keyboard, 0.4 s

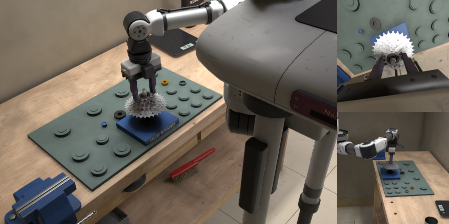R -113 698 989, 0 100 0, 81 1 59, 51. Base. Camera 840, -3 62 79, 100 6 0

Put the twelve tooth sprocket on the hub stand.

> z15
